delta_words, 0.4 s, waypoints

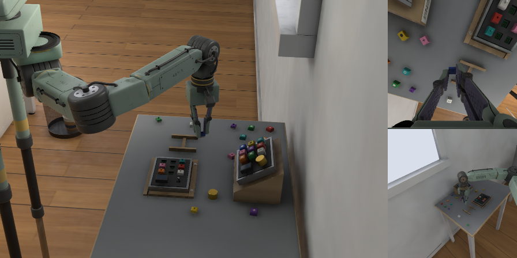R 38 824 1356, 1 100 1, -96 1 -28, 15. Base. Camera 1694, 1 52 85, 100 -2 0

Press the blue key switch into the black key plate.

R left 71 up 8 near 65 cw 14 tipleft 1 close 6 B500500500
